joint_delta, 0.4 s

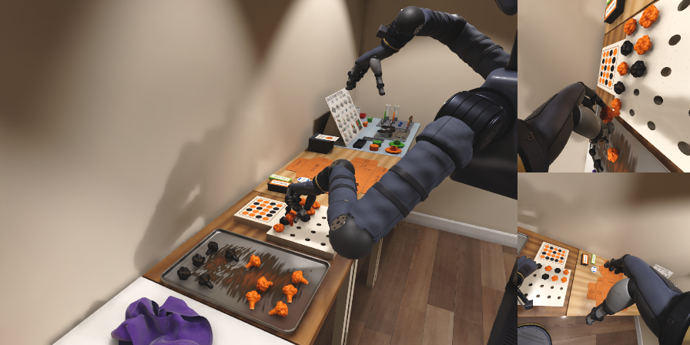R joints 120 15 -84 108 85 -96 93, 440 34 476, 0 0 -100, 100 0 0, 96, tips 15 -12 123, 21 106 124, 4 106 125, -13 107 122, -28 104 102. L joints 19 46 -45 119 -1 -83 30, 487 286 101, 11 52 -85, -98 20 -1, 19, tips 15 -23 124, 15 -70 125, 6 -45 63, -10 -42 56, -22 -42 51. Torso joints 839. Base. Camera -187 1017 673, 69 -60 -40, -66 -75 1

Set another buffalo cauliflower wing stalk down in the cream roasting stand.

R500499500500500500501500 L523416435445423502462484t501493498i501508498m500500500r500500500l500500500 B500500500
